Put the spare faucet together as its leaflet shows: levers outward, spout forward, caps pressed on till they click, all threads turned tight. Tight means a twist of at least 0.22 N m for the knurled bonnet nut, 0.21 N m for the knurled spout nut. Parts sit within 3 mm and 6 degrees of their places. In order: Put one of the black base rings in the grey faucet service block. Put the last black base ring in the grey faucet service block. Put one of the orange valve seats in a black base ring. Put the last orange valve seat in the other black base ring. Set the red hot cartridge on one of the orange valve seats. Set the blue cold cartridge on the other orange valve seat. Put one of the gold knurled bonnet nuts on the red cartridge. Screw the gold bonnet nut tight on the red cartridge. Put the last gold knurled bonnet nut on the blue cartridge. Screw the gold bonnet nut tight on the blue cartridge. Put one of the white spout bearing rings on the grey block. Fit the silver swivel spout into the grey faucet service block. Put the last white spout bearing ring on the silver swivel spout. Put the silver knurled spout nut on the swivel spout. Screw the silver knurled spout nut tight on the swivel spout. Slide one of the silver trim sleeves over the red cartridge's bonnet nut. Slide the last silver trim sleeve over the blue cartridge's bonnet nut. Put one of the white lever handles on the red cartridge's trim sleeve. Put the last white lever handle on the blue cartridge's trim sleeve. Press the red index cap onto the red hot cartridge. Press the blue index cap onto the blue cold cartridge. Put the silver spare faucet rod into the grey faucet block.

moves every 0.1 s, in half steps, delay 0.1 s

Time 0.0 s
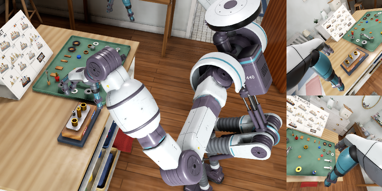C543 R481688598500600500415500553119t521486652i530630654m506630655e574664671 L456697448501600500585499448119t521514652i530370654m506370654e546720391

hold
R500494500e490514501 L500494500e490504501
R502480498e472534498 L502480498e479506511
R502464498e462538493 L502464498e473496514
R500452498e463528487 L502452500500500500500e471482514
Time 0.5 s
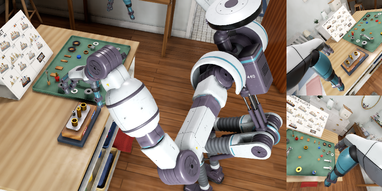C543 R481684598499600500415500553119t521486652i530630654m506630655e569669670 L457693448500600500585500448119t521514652i530370654m506370654e542720393

R500444498502500500500e465518482 L500444500e471472514
R500448500e471512480 L500446500e477468512
R500458500e477508482 L500456500e483470509
R498468500e481506485 L500466500e487478507
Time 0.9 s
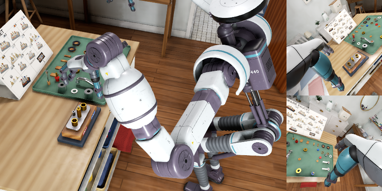C543 R481672598499600500415499553119t521486652i530630654m506630655e563672666 L457682448500600500585500448119t521514652i530370654m506370654e537714396

R498472500e487498487 L498470500e487482509
R498478500e496486496 L498476500e489484509
R498492500500500500500e502488500 Le489496509
L500500500
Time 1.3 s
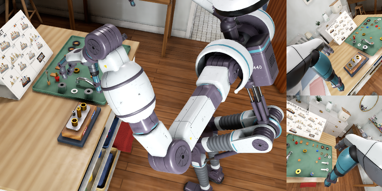C543 R481668598499600500415499553119t521486652i530630654m506630655e561670665 L457677448501600500585500448119t521514652i530370654m506370654e535711398

R498504502
hold
hold
B500500501
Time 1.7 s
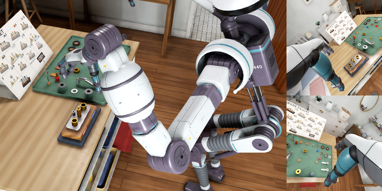C543 R481668598499600500415499553119t521486652i530630654m506630655e561671665 L456677448501600500585500448119t521514652i530370654m506370654e534712398

B500500508
B500500521
B500500536
B500500550
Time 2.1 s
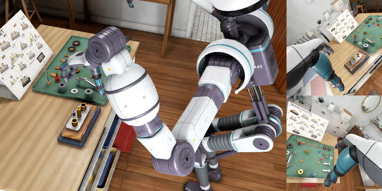C543 R477668589499600500412500548119t521486652i530630654m506630655e554671660 L461677438501600500588499453119t521514652i530370654m506370654e542711392

B500500561
B500500568
B500500572
B500500572
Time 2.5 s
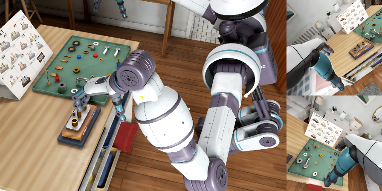C543 R470668555499600500405499530119t521486652i530630654m506630655e531670640 L484677404501600501596500471119t521514652i530370654m506370654e572712375

B500500570
B500500564
B500500554
B500500542
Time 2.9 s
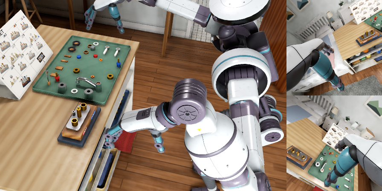C543 R469668521499600500401499511119t521486652i530630654m506630655e512670617 L512677376500600501599500490119t521514652i530370654m506370654e604712365

B500500528
B500500513
hold
hold
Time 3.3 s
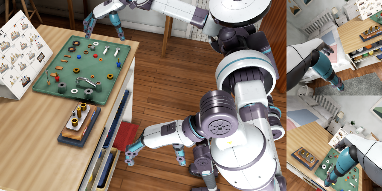C543 R470668512499600500400499506119t521486652i530630654m506630655e508670610 L520677370500600501600500495119t521514652i530370654m506370654e613712363

L500500502500500500500 B500500501
Ri501500500
Ri502500500m501500500
Ri503500500m503500500 L500500498
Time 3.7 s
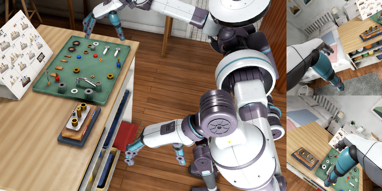C543 R470668512499600500400499506119t521486652i531629654m506630655e508670610 L520677369500600501600500495119t521514652i530370654m506370654e613712363

hold
hold
hold
Ri501500500
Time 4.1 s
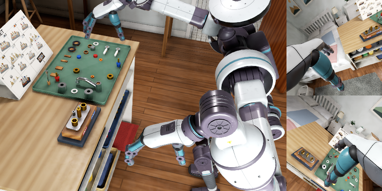C543 R470668512499600500400499506119t521486652i534629654m509630655e508670610 L520677369500600501600500495119t521514652i530370654m506370654e613712363

hold
R498500504t500502501i501495501m500497500
R491500515500496500500t500506501i500491501m500494500e510480527
R482502531500492500500t500509501i500489501m500491500e519468549
R477504549500490500500t500511501i500489500m500489500e527464570
R468508562500486500500t500511501i500490500m500489500e534464583
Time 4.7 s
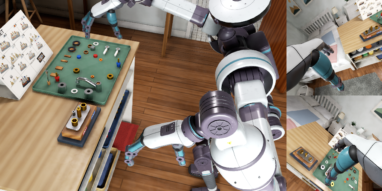C543 R466669518499600501400499501105t521494653i534617655m509621654e512665619 L520677369500600501600500495119t521514652i530370654m506370654e613712363

R459512575498484500500i500490500m500489500e534486589
R454516583498482500500t500504499i500489500m500489500e526520584
R452522587498480500500t500501498i500489500m500489500e521540576
R450524587498478500500t500504499i500490500m500489500e523544574
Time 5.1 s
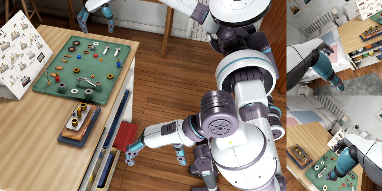C543 R457672535499600501401499487083t522502654i534604655m509607654e518667637 L520677369500600501600500495119t521514652i530370654m506370654e613712363

R450526589498480500500t500508500i500496500m500495500
R452526589500480500500t500510500i500497500m500495500
R452528587500480500500t500511500m500496500
R452530585500480500500t499500500i500498500m500498500
